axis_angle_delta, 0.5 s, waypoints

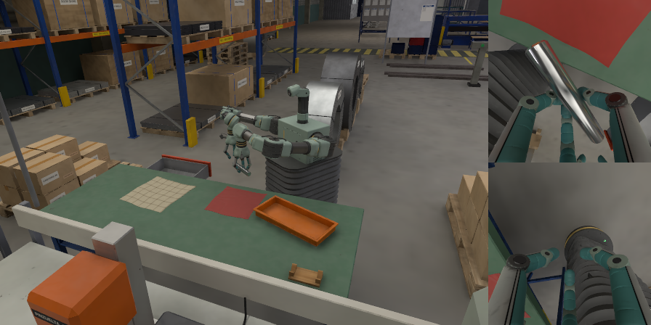R 353 -266 940, 0 0 -100, -99 11 0, 38, tips 0 -27 146, 23 13 147, -23 13 147. L 411 -66 942, 0 1 -100, 100 -2 0, 15, tips 0 22 146, 8 -10 142, -7 -10 142. Base. Camera 1288 1421 1814, -46 -77 -43, -85 53 -3

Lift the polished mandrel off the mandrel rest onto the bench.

right position: 0.0 0.0 0.0; rotation: -0.99 -0.03 0.13 0.2; gripper: 3.8; thumb: 0.0 0.0 0.0; index: 0.0 0.0 0.0; middle: 0.0 0.0 0.0
left position: 0.0 0.0 0.2; rotation: -0.48 -0.86 0.16 0.1; gripper: 0.0; thumb: 0.0 -1.6 -0.7; index: -0.7 1.0 -0.5; middle: 0.7 1.0 -0.5
base: 6.1 -7.2 17.7
